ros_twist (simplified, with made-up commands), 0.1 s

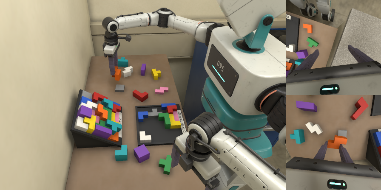R 511 -407 98, 1 -1 -100, 34 94 0, 47. L 329 282 139, 0 0 -100, -34 94 0, 128. Base. Camera 526 560 778, -13 -73 -67, -99 17 1

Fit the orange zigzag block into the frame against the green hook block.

right_twist: {linear: {x: -0.109, y: 0.216, z: 0.003}, angular: {x: 0.00, y: -0.01, z: 0.20}}
right_gripper: {position: 0.038}
left_twist: {linear: {x: 0.000, y: 0.000, z: 0.000}, angular: {x: 0.00, y: 0.00, z: 0.00}}
left_gripper: {position: 0.128}
cmd_vel: {linear: {x: 0.000, y: 0.000}, angular: {z: 0.00}}
